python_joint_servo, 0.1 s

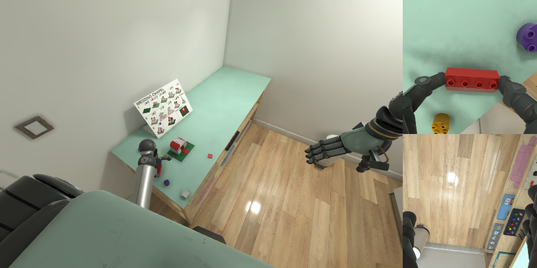R joints -39 134 40 112 -70 27 55, 491 -318 399, 0 0 -100, 0 100 0, 126, tips 0 -75 145, 23 74 147, 0 74 147, -23 74 147. L joints -5 -1 25 106 5 -100 -9, 390 397 42, 0 0 -100, -94 -35 0, 57, tips 0 41 145, 23 -92 138, 0 -34 146, -23 -93 138. Torso joints 856. Base. Head 20 49. Camera 127 26 800, 62 22 -75, 34 -94 0
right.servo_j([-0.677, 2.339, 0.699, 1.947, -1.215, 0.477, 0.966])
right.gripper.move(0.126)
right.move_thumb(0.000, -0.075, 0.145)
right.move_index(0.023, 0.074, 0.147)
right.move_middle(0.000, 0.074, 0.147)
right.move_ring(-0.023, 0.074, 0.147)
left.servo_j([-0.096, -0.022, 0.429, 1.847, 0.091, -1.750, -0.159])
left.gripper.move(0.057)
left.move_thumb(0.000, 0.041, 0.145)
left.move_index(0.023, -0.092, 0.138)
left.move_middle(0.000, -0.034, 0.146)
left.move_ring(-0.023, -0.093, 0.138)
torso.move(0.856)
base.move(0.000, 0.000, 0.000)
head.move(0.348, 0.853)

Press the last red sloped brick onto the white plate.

left.servo_j([-0.090, -0.015, 0.428, 1.876, 0.091, -1.790, -0.157])
left.gripper.move(0.042)
left.move_thumb(0.000, 0.014, 0.138)
left.move_index(0.023, -0.085, 0.142)
left.move_middle(0.000, 0.004, 0.132)
left.move_ring(-0.023, -0.089, 0.140)
